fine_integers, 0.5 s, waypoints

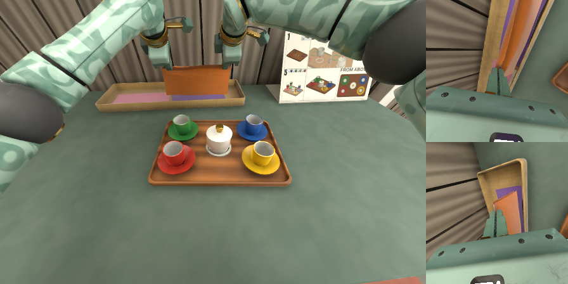R 813 -106 173, 63 0 -78, -78 0 -63, 2. L 811 92 176, 64 -1 -77, -77 -1 -64, 2. Base. Head -6 46. Camera 271 -8 344, 69 -7 -72, -10 -100 0
81289,-10597,17267,-18327,18308,-6505,212,81136,9181,17624,-18318,18149,-6769,185,0,0,0,-992,8010

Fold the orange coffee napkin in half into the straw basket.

88234,-10590,16844,-16039,15990,-9080,388,88000,9081,17103,-16029,15832,-9316,334,2,65,0,-980,8012
